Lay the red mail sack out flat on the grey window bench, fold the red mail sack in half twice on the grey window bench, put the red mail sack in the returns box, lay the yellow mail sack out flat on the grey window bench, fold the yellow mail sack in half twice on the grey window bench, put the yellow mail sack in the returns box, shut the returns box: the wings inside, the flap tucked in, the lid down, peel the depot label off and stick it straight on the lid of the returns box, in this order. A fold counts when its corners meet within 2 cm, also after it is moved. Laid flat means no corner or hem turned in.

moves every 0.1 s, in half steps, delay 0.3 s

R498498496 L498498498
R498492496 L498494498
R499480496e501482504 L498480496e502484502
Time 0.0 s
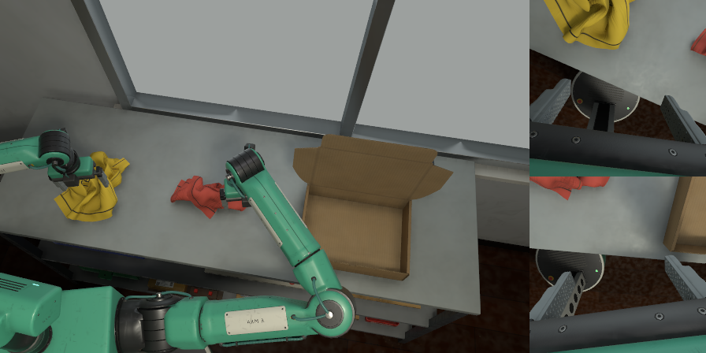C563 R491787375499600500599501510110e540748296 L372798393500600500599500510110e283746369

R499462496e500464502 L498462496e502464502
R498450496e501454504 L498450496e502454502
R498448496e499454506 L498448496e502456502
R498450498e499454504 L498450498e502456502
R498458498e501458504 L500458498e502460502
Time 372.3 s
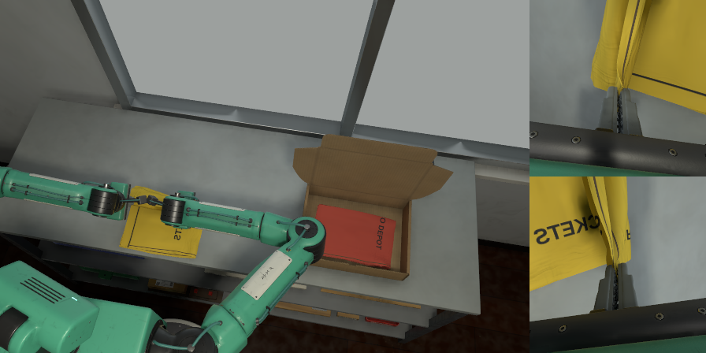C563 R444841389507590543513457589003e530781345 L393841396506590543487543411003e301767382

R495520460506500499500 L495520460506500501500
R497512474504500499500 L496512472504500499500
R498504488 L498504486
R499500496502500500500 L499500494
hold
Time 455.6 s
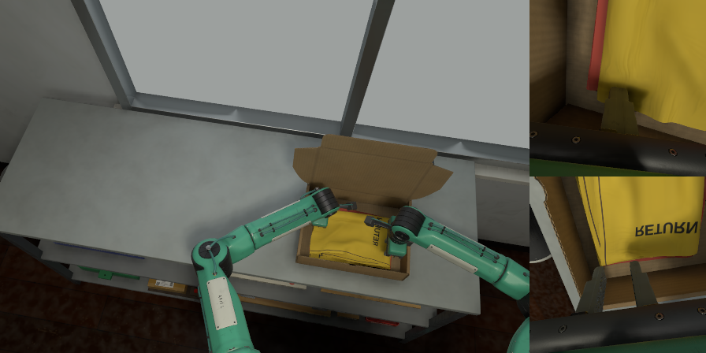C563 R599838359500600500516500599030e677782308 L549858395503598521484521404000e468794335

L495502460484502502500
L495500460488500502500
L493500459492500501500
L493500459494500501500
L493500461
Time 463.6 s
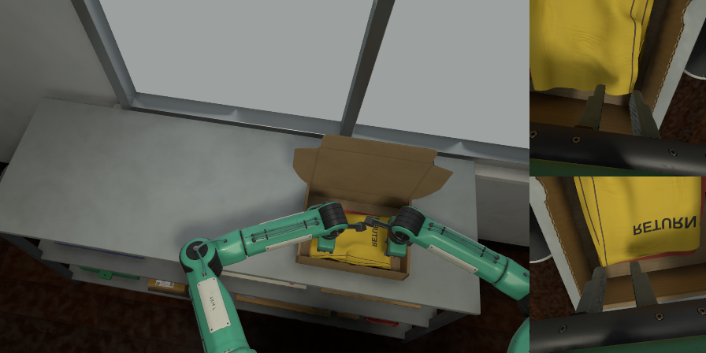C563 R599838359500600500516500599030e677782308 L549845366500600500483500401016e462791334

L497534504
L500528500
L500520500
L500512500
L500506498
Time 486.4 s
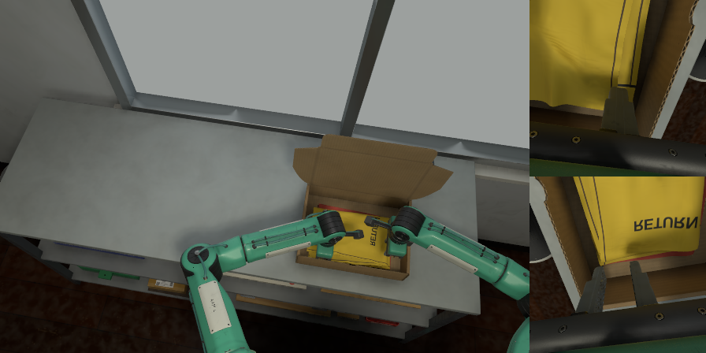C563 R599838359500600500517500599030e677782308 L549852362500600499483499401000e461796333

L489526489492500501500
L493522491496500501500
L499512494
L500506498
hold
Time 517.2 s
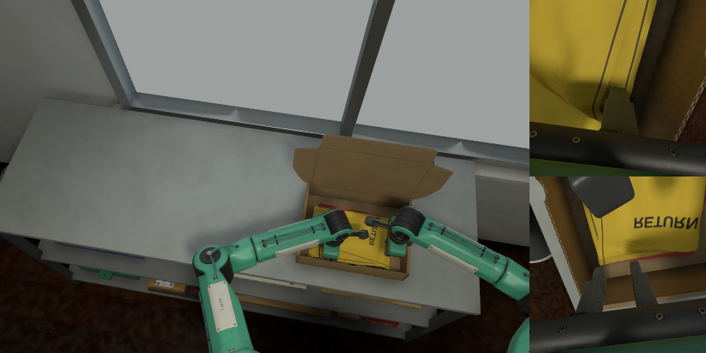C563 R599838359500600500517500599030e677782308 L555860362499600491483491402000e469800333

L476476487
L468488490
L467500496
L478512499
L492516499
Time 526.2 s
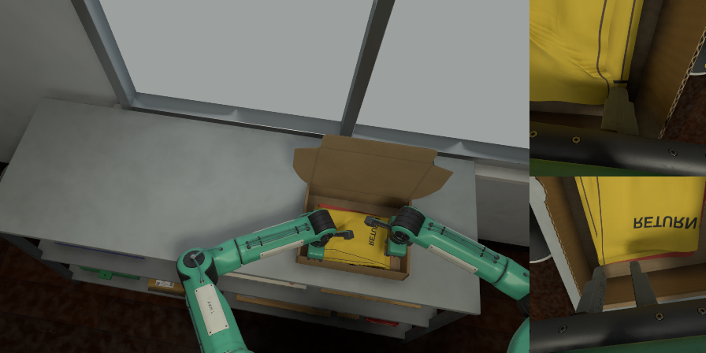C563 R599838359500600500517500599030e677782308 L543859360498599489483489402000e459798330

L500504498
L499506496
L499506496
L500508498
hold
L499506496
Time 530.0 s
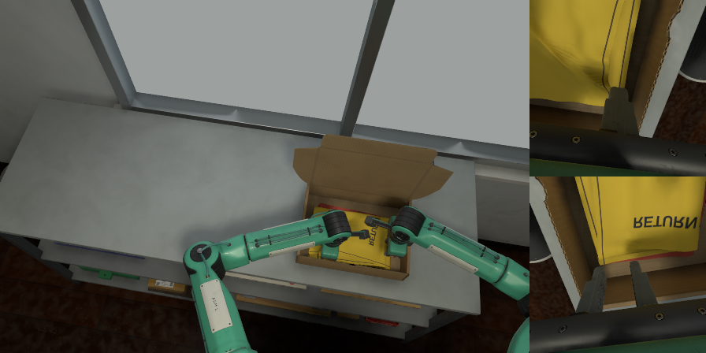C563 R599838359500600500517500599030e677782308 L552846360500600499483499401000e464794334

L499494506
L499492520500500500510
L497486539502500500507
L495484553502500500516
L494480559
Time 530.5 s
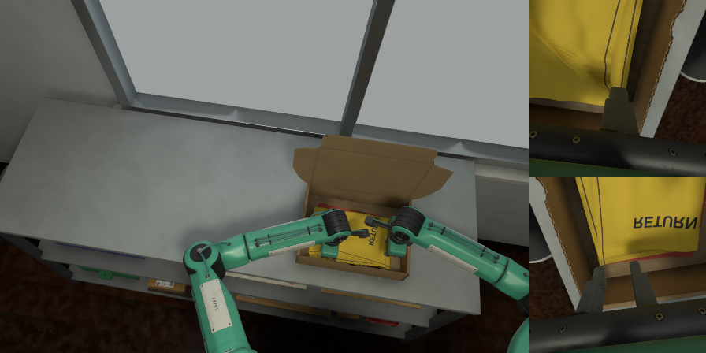C563 R599838359500600500517500599030e677782308 L552846362500600499483499401001e464794334

L495482555500500500526
L496484543
L498488529
L497494510
L498498502
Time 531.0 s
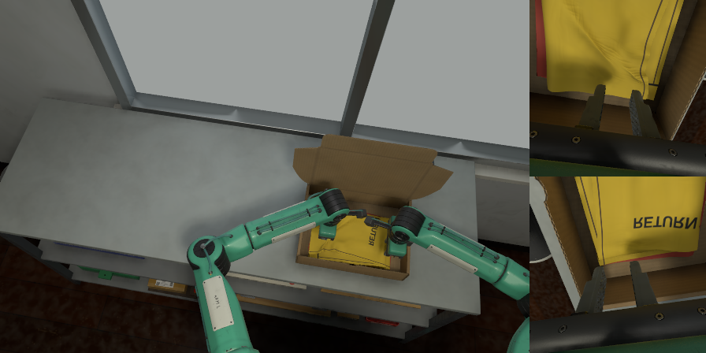C563 R599838359500600500517500599030e677782308 L551842377500600499483499401030e467790337

hold
hold
L493510481494500501497
L485520462488500502484
L477530447482500502500e485514490
L472536439478500503486
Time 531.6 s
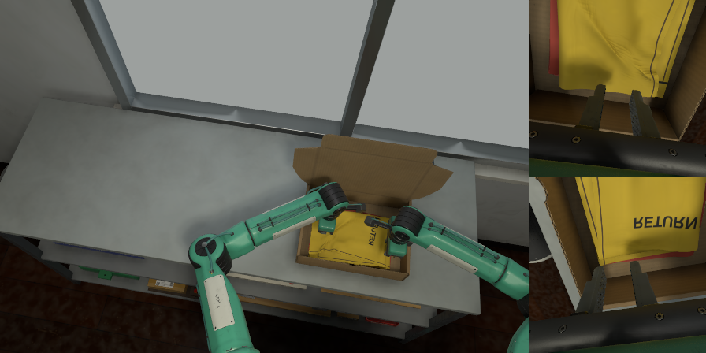C563 R599838359500600500517500599030e677782308 L550841379500600499483499401028e467790337

L474538439478500503500
L477536445482500502500
L482532458486500502500
L490530469
L493526481496500502500
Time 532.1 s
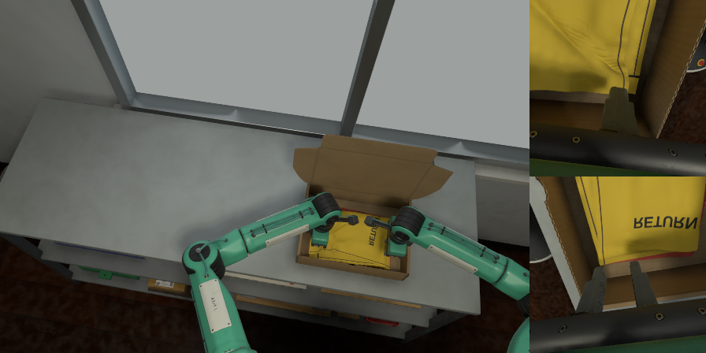C563 R599838359500600500517500599030e677782308 L544851364497598482484482403000e462795333

L496522488
L499514494
L499510494
L499506496
hold
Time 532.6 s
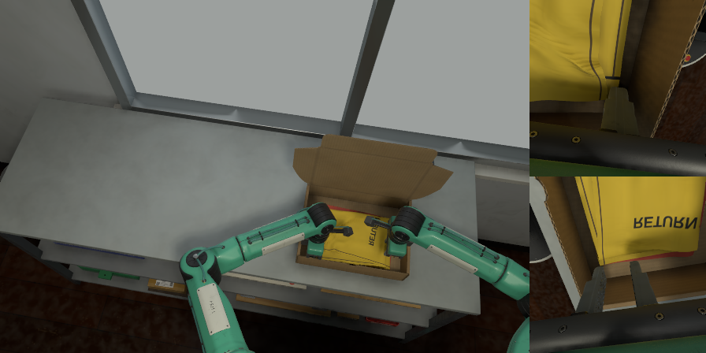C563 R599838359500600500517500599030e677782308 L542858358496597476484476404000e461799331

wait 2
L500500498
L499504496
L499506496
L499504496
L499506496
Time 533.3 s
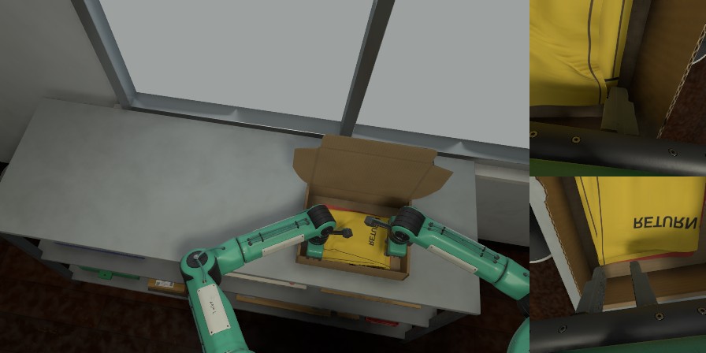C563 R599838359500600500517500599030e677782308 L542860358496597476484476404000e461800330

hold
hold
L499504496
hold
hold
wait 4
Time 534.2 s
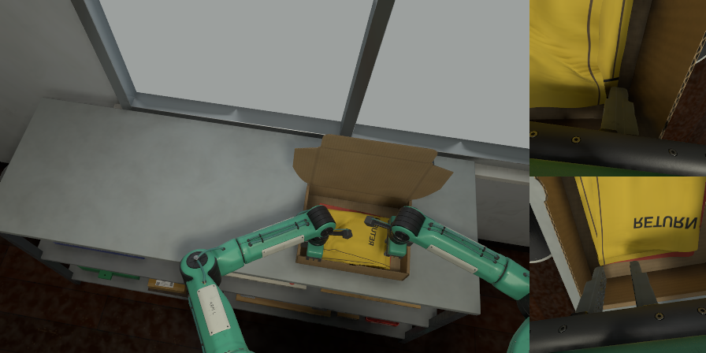C563 R599838359500600500517500599030e677782308 L542861358496597477484476404000e461800330

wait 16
L499506496
hold
L499504496
hold
hold
hold
hold
hold
hold
hold
hold
hold
hold
hold
hold
L500490500
L500480502
L505470505502500500500
L513464506508500497500
L529458506518500496500
L541456507526500497500
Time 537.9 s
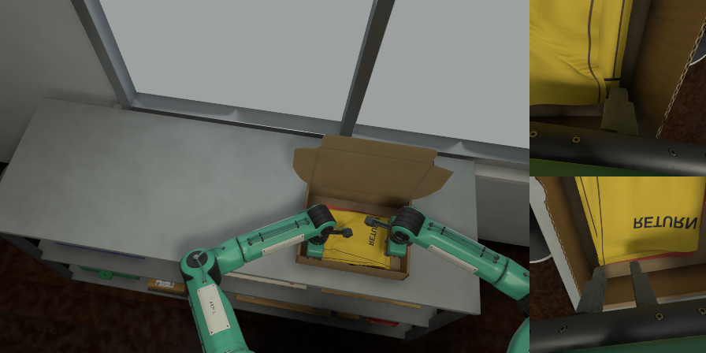C563 R599838359500600500517500599030e677782308 L542858358496597477484476404000e461799331

L543460506528500496500
L535468504524500495500
L520480501514500496500
hold
hold
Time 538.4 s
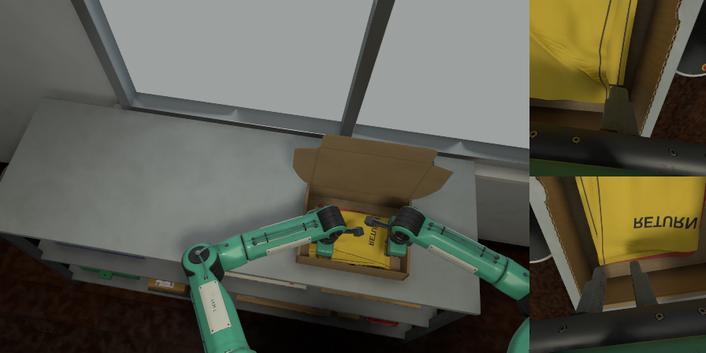C563 R599838359500600500517500599030e677782308 L551848361499600496483495402000e463795333

hold
hold
L499494506
L496488519500500500510
L494478535500500500508
L494470547500500500515
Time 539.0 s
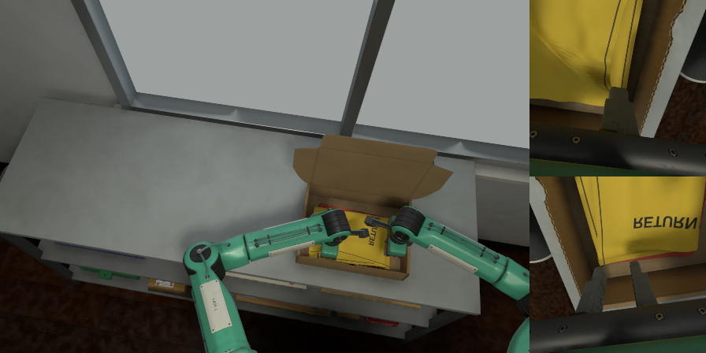C563 R599838359500600500517500599030e677782308 L552846361500600499483499401000e464795334

L495466553
L494466549502500500520
L495474537
L497482525
hold
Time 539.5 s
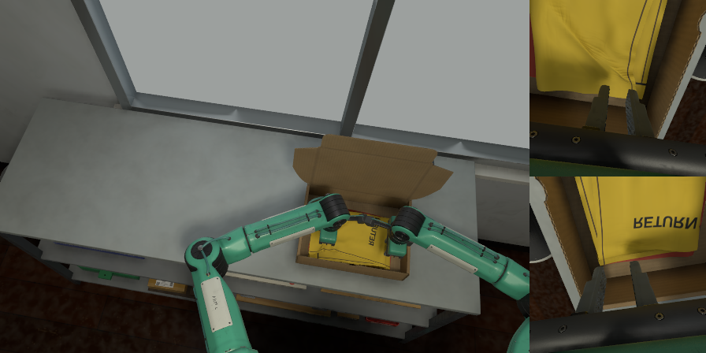C563 R599838359500600500517500599030e677782308 L551840373500600499483499401031e466790336

L498496502
hold
L500498498
hold
R500492498e498494500 L499492496e504488503
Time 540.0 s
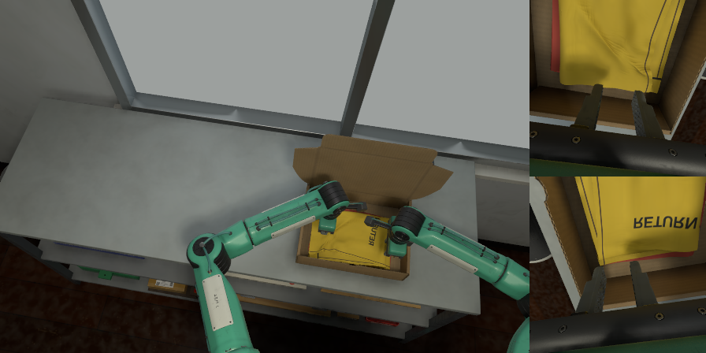C563 R599838359500600500516500599030e677782308 L550837378500600500483500401036e467788337

R500480498e498482500 L500480498e504476503
R500466498e498470500 L500466498500500500500e504466501
R500454498e498460500 L499454496e506458501
R499446496e498454502 L499446496e504454503
R499448496e498456502 L500448498e504458503
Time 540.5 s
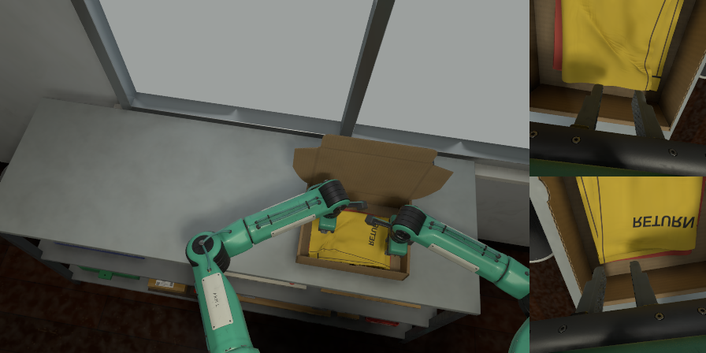C563 R599834360500600500517500599030e677778308 L550833378500600500483500401036e467784337

R500454498e498460502 L500454498e504460501
R500458500e498460500 L500458498e506460501
R500458498e496460501 L500460498e506460501
R500454498e498458500 L500456498e504458501
R500456498e498458502 L500456498e504458501
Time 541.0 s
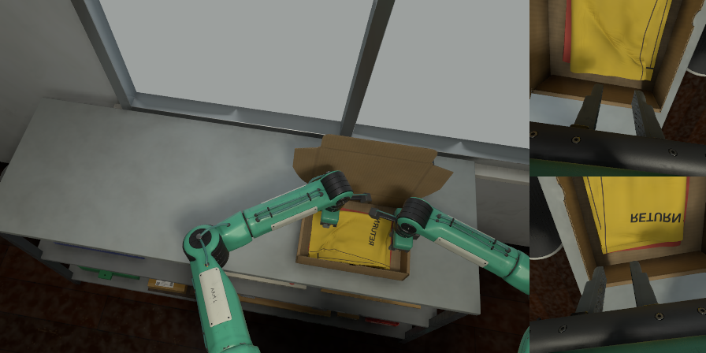C563 R599821359500600500517500599030e677766308 L550820378500600500483500401036e467772338

R500460498e498462502 L500458498e504460501
R500462498e498464500 L500460498e504462501
R500460498e498462500 L500460498e504462501
R500460498e498462500 L500460498e504462501
R500460498e498464500 L499462496e504464501
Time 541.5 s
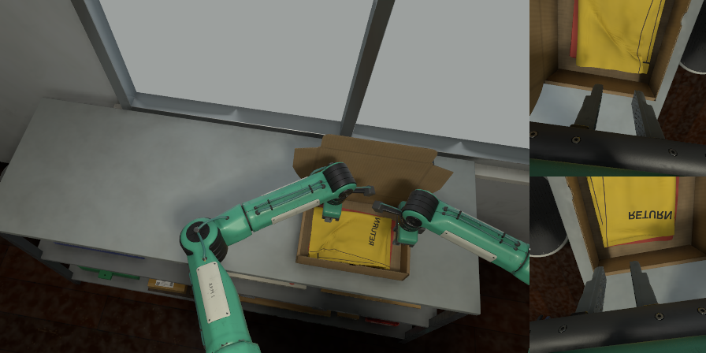C563 R599810359500600500517500599030e677755308 L550808378500600500483500401036e467760338

R500468498e498468500 L499468496e506468499
R500480498e496476501 L500480498e506476499
hold
hold
hold
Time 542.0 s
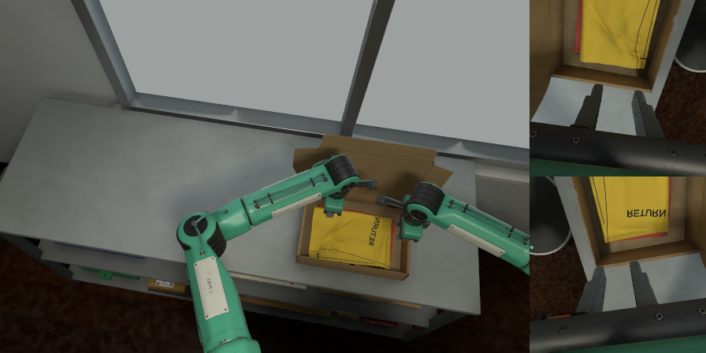C563 R599801360500600500517500599030e677745308 L550800378500600500483500401036e467751337

hold
R499496496
R503492496 L496492499
R512482498 L490482501
R523466503 L481466507
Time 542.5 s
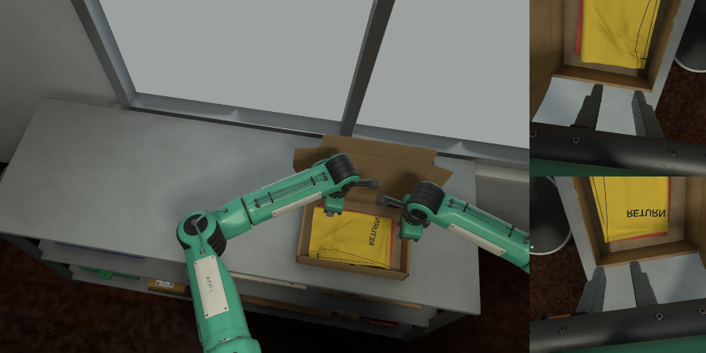C563 R599802360500600500516500599030e677745308 L550800378500600500483500401036e467751337

R537444505 L468446514
R550430510502500500504 L456434522
R557426517 L451428529
R560428526 L452432536
R562436542500502500500 L456440550
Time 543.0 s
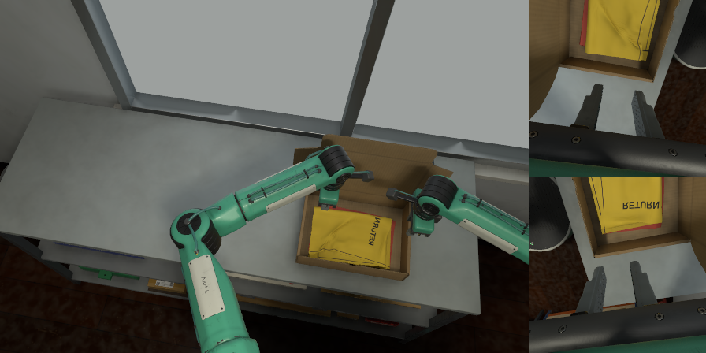C563 R607791361500600500517500599034e682740306 L544789382500600500483500401036e462746337

R560450557500502502500 L461452559
R559466569501500506500e497476506 L466466567499500496500
R556478575501500510503 L473478572499500490500
R551490580504500516500 L479492573498500484500
R545500583507500519500 L483500573499500480500
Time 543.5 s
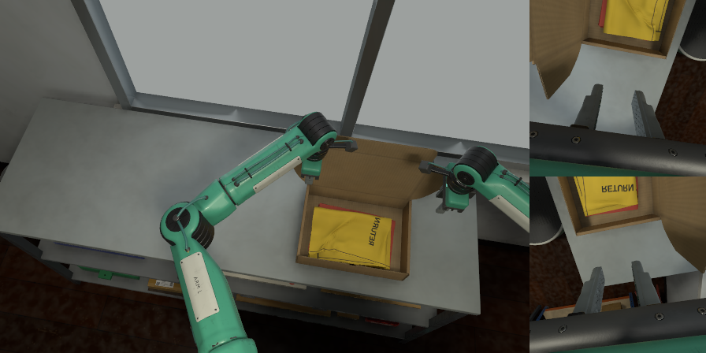C563 R623776375498600500517500599034e685732304 L532775396502600499483499401036e461737339

R541506581507500521500 L487506570499500478500
R533506570505500520500 L490508560497500480500
R523504549504500514500 L494506543498500484500
R512502527503500508500 L497502525501500490500e521492507
R503500508502500504500
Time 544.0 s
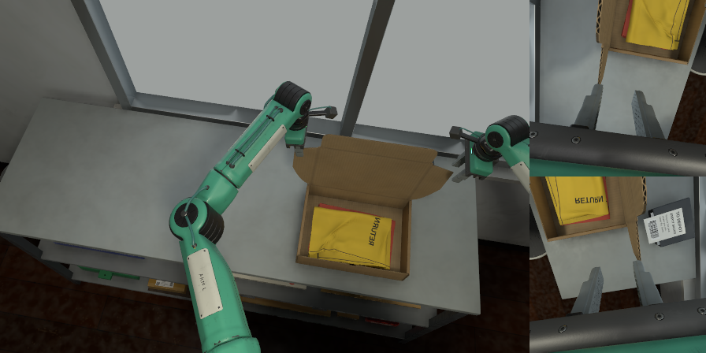C563 R635776397480598503517501599037e681733308 L528776416519598496483499401036e467737341

hold
hold
hold
R498506500 L502506498
R496514501 L504514498
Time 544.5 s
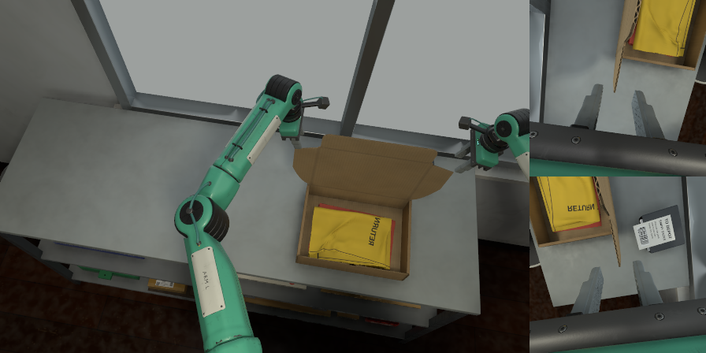C563 R637776400476597504517500599037e679734309 L528776419524597496483500401036e468736341

R494524499 L506524497
R490532497 L507532495
R488540498e485512510 L509540495
R488544500 L511546494
R488544500 L511544494
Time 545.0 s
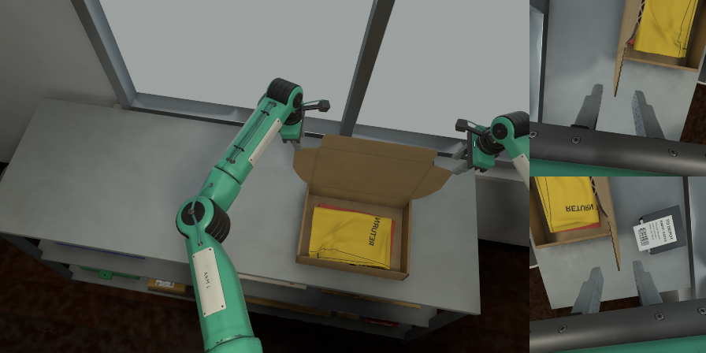C563 R636782401476597504517500599037e678736309 L529781420524597496483500401036e469739341

R490538499 L507538495
R492526499 L506526497
R494516497 L503516496
R498506496
L499500496
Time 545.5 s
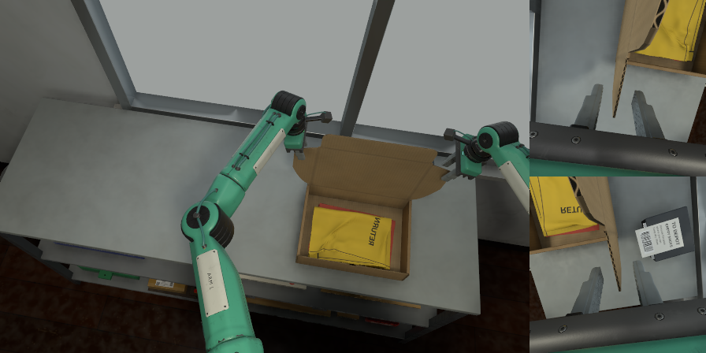C563 R633793402476597504517500599037e676740310 L532792419524597496483500401036e471744341

hold
R500498498500500500463 L500498498500498500464
hold
hold
hold
hold
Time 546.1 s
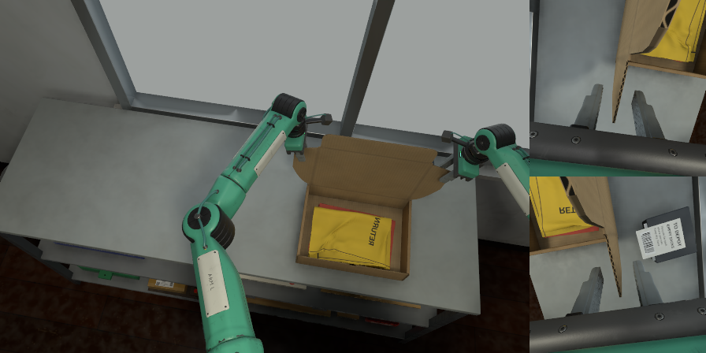C563 R633794402476597504517500599037e676741310 L532794419524597496484500401026e471745341

hold
hold
hold
hold
hold
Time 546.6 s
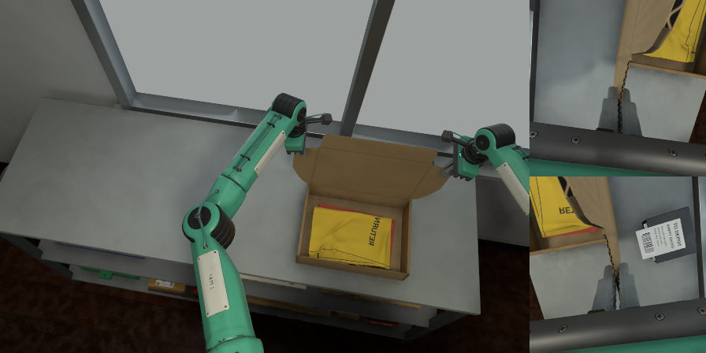C563 R633794402476597504517500599003e675741310 L532794419524597496484500401002e471745341

R499496494502508500500 L499496492500494500500
R497496490502518500500 L500496488500484500500
R496496484502530500500 L500496484500472500500
R493496481502540500500 L499496480500462500500
R491496479502546500500 L501496476500454498500
R489498479502550500500 L503498475500450498500e474504489
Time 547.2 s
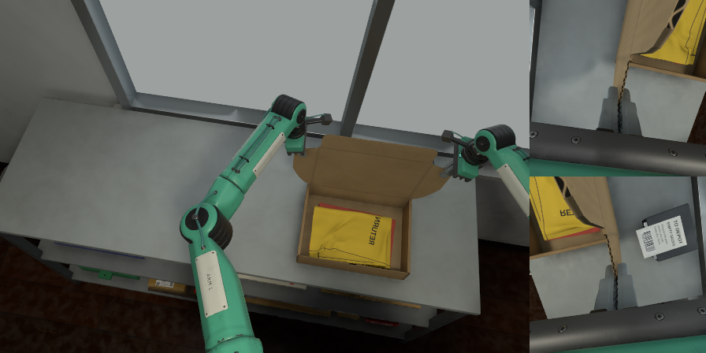C563 R632794401476597506526500597002e678742308 L532794418524597498492500400002e468746339

R488498481502550502500 L505498477500450498500e481506490
R486498482502550502500e511500493 L507496477500450498500e489510491
R484498482502550502500 L509498477500450498500
R484500482504550501500 L511498476500450498500
R482500482504550501500 L511500476500448498500
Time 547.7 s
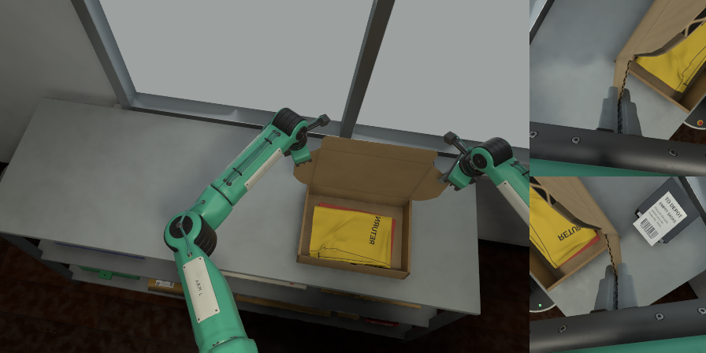C563 R630794396482597517565498576002e684743303 L532793413523597511535502407002e459749335

R480500482504550501500 L513500478502448498500
R480500484504550503500 L514500480502450498500
R480500486504550503500 L514500480501452496500
R478502487504550503500e487506510 L516500480501452496500
R478502487504550503500 L516500480501450496500e515508504
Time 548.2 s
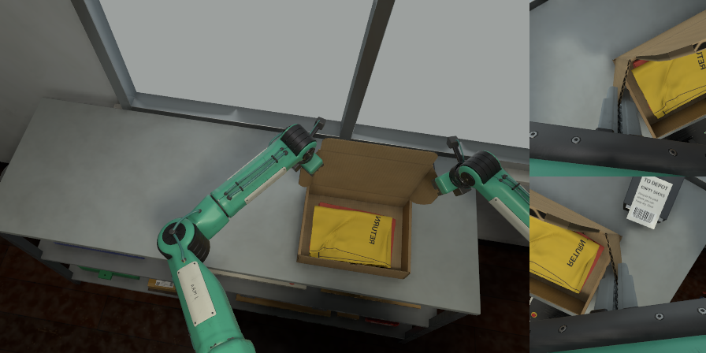C563 R626794391492596527593497537002e686745301 L535794407517596523575503434002e456752333

R478502489507548505500 L516500482503450494500
R480504486509546505500 L516502480505452493500
R481510476514538502500 L510508470511462493500
R483516462522528501500 L505514459517472492500
R485526446530514498500 L497524444527486492500
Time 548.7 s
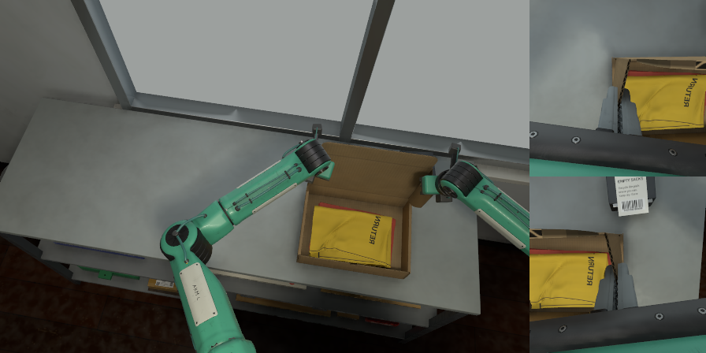C563 R621795389504594533600499491002e683747303 L539794403508594533597501475002e458755333

R488534435536504495500 L491532433533496492500
R489544431538500495500e528542452 L489542431537500491500
R489550435537500493500e520544455 L488548435537500493500
R490558441537500493500e510552456 L489556443537500493500
R491564447537498493500e504558455 L489562447537502493500
